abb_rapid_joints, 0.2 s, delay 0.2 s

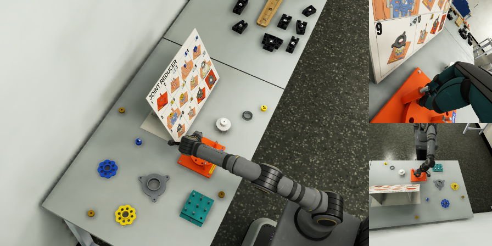R joints -15 60 -24 53 -17 71 97, 614 -75 48, 0 0 -100, 0 -100 0, 1, tips 13 33 105, 18 44 106, 3 47 105. Torso joints 535. Base. Camera 342 688 1598, 20 -47 -86, -89 -46 4
MoveAbsJ [-14.7,60.3,-24.5,52.7,-16.7,71.3,97.3], vmax, fine, tool0;
g_MoveTo 0.6;
Set_thumb [12.5,32.5,104.7];
Set_index [18.1,44.4,105.6];
Set_middle [3.3,47.1,105.4];
Set_torso [534.6];
Set_base [0.0,0.0,0.0];

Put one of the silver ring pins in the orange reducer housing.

MoveAbsJ [-14.8,60.7,-24.4,52.6,-16.7,71.2,97.6], vmax, fine, tool0;
g_MoveTo 0.0;
Set_thumb [12.6,35.6,104.7];
Set_index [17.9,43.1,105.2];
Set_middle [3.4,46.0,105.2];
Set_base [-0.1,0.1,0.0];
